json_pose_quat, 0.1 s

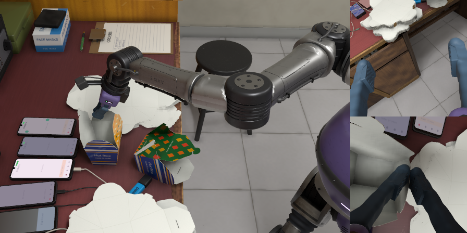R 484 -653 909, 20 -39 -90, -73 -67 13, 0. L 404 90 1075, 30 -83 -48, -94 -35 2, 100. Camera 955 88 1696, -53 -51 -68, -70 71 2
{"right": {"position": [0.484, -0.653, 0.909], "rotation": [0.145, 0.896, -0.382, 0.173], "gripper": 0.000}, "left": {"position": [0.404, 0.090, 1.075], "rotation": [0.297, 0.708, -0.487, 0.416], "gripper": 0.100}}

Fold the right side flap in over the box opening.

{"right": {"position": [0.488, -0.649, 0.908], "rotation": [0.211, 0.895, -0.368, 0.140]}}
